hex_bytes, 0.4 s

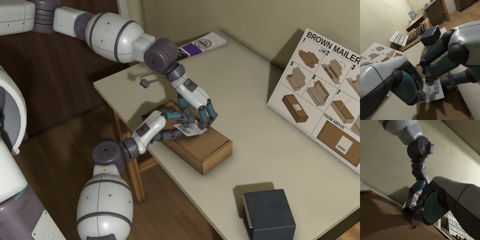R -60 860 909, 72 54 44, 47 -84 28, 19, tips 21 35 153, 30 74 154, 6 74 154. L -2 879 951, 8 99 6, -82 3 57, 23, tips 21 -36 153, 30 -78 154, 6 -79 155. Base. Camera 1762, -5 67 74, 100 7 0

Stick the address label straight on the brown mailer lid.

7E07DE75C800800800DDA7FE827806800800800800800800800800800800800800D1B80A7F48077FC7EE809800800800800800800
